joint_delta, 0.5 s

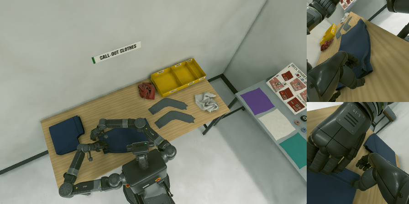R joints 96 -14 -87 52 100 -62 -27, 496 238 45, 0 -8 -100, 0 100 -8, 46, tips 15 17 124, 21 77 125, 4 78 125, -12 78 122, -27 80 109. L joints 94 76 -89 116 121 -63 -59, 382 240 44, 0 -7 -100, 0 100 -7, 46, tips 15 -16 124, 21 -78 125, 4 -78 125, -12 -79 122, -27 -80 109. Torso joints 186. Base. Camera -162 100 1736, 40 -25 -88, -46 -89 4

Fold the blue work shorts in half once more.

R471501491496484518490501t500500500i500500500r500500500l500500500 L466484490479486527475501t500500500i500500500m500500500r500500500l500499500
